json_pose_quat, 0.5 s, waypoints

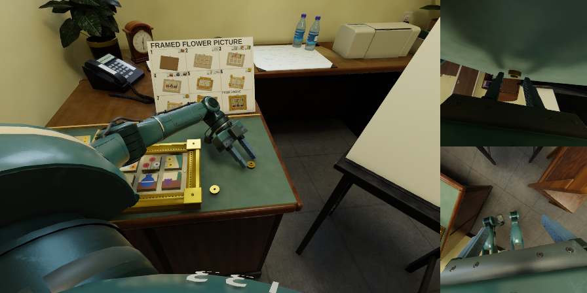R 373 -185 1047, 0 0 -100, 0 -100 0, 110. L 521 261 782, -5 -82 -58, 100 -6 -1, 41. Base. Head 37 43. Camera 95 50 1273, 58 44 -68, 61 -80 0
{"right": {"position": [0.373, -0.185, 1.047], "rotation": [0.000, -1.000, 0.000, 0.000], "gripper": 0.110}, "left": {"position": [0.521, 0.261, 0.782], "rotation": [0.314, 0.644, 0.611, -0.336], "gripper": 0.041}, "base": [0.000, 0.000, 0.000], "head": [0.650, 0.750]}

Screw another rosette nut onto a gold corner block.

{"left": {"position": [0.521, 0.252, 0.774], "rotation": [0.314, 0.642, 0.615, -0.332]}, "head": [0.648, 0.750]}
